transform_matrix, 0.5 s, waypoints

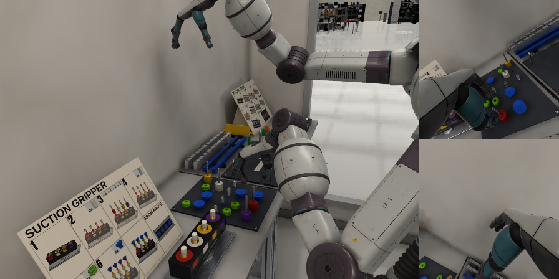R 836 -54 582, 0 0 -100, 100 0 0, 119, tips 21 -14 152, 30 130 154, 6 130 155. L 554 69 129, 0 0 -100, -100 -8 0, 42, tips 21 -27 153, 34 -89 155, 9 -89 155. Base. Camera 262 1032 670, 40 -84 -36, -91 -42 -4
right matrix: -0.001 1.000 0.003 0.836 1.000 0.001 -0.003 -0.054 -0.003 0.003 -1.000 0.582; gripper: 0.119; thumb: 0.021 -0.014 0.152; index: 0.030 0.130 0.154; middle: 0.006 0.130 0.155
left matrix: 0.082 -0.997 -0.002 0.554 -0.997 -0.082 0.002 0.069 -0.002 0.002 -1.000 0.129; gripper: 0.042; thumb: 0.021 -0.027 0.153; index: 0.034 -0.089 0.155; middle: 0.009 -0.089 0.155
base: 0.000 0.000 0.000

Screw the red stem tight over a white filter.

right matrix: -0.001 1.000 0.003 0.836 1.000 0.001 -0.003 -0.053 -0.003 0.003 -1.000 0.582
left matrix: 0.082 -0.997 -0.002 0.553 -0.997 -0.082 0.002 0.070 -0.002 0.002 -1.000 0.035; thumb: 0.022 -0.027 0.153; index: 0.034 -0.089 0.154
